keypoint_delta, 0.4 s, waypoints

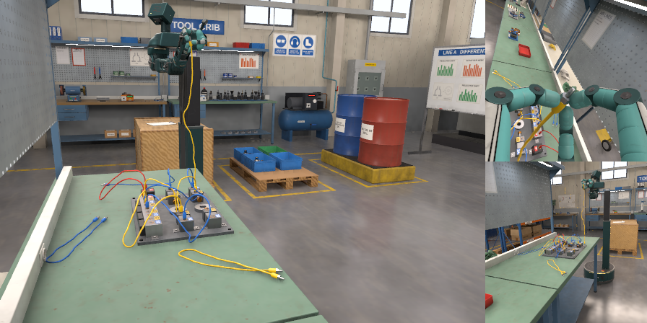R -234 -112 1663, -15 17 -97, -99 0 15, 11, tips 0 -17 135, 11 7 135, -10 6 135. Base. Camera 1414, 1 24 97, 100 -2 0

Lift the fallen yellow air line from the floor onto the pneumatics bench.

R500500500489500502511500498t500511493i494491493m501491496
